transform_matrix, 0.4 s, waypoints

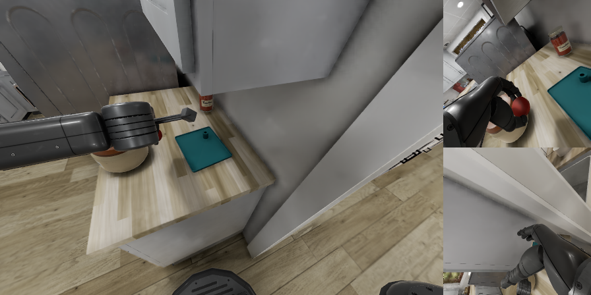R 249 -192 541, 79 61 -2, 56 -74 -37, 96, tips 15 -12 123, 21 106 124, 4 106 125, -13 107 122, -28 104 102. L 567 69 151, 32 6 -94, -93 -16 -33, 40, tips 15 -17 124, 24 -72 126, 6 -72 125, -10 -42 56, -22 -41 51. Base. Camera 181 -25 460, 66 -22 -72, -26 -96 6
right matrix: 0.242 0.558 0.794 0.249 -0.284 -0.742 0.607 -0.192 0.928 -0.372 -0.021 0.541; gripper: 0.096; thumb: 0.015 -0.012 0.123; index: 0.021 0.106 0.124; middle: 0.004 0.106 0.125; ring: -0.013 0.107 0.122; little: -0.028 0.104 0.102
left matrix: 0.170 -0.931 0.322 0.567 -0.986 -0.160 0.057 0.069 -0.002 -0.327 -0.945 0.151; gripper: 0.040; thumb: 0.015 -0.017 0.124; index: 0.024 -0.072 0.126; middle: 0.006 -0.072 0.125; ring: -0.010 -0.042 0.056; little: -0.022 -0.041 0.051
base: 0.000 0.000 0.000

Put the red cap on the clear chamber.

right matrix: 0.241 0.557 0.795 0.249 -0.283 -0.743 0.607 -0.191 0.928 -0.372 -0.022 0.541
left matrix: 0.177 -0.979 0.099 0.602 -0.984 -0.175 0.024 0.173 -0.006 -0.101 -0.995 0.215; gripper: 0.025; thumb: 0.016 -0.032 0.122; index: 0.023 -0.064 0.124; middle: 0.006 -0.064 0.123; ring: -0.011 -0.042 0.056; little: -0.021 -0.041 0.052
